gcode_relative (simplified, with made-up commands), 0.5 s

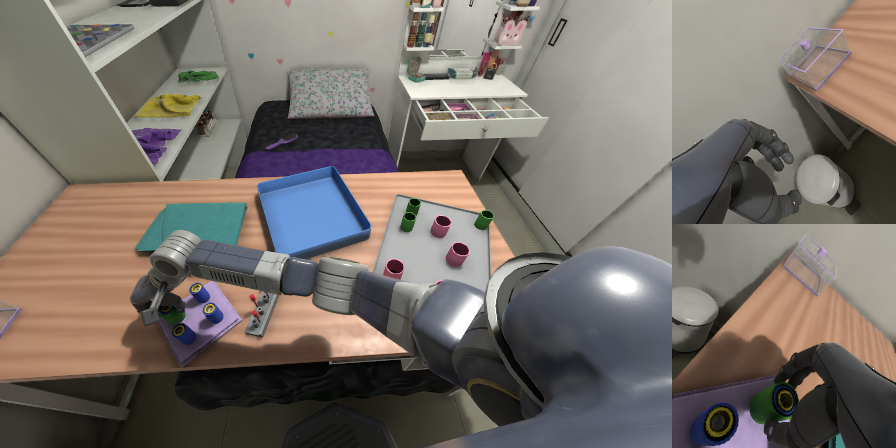R 513 210 60, 1 -1 -100, 43 90 -1, 37, tips 15 19 124, 24 71 126, 6 71 126, -10 43 56, -22 42 51. L 342 495 166, 0 0 -100, -61 -80 0, 29, tips 14 -25 124, 24 -69 125, 6 -69 125, -10 -40 66, -21 -39 60. Base. Head -26 49. Camera 103 -32 665, 59 -29 -75, -44 -90 0

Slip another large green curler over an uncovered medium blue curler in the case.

T1 G91 G1 X0.6 Y0.1 Z0.2 A0.0 B0.0 C0.0 S51.7
T1 M100 (thumb) 0.3 -6.0 0.1
T1 M100 (index) 0.1 8.0 0.1
T1 M100 (middle) 0.0 8.1 0.1
T1 M100 (ring) 0.2 -2.7 7.8
T1 M100 (little) 0.5 -1.6 5.9
T2 G91 G1 X0.0 Y0.0 Z0.0 A0.0 B0.0 C0.0 S29.1
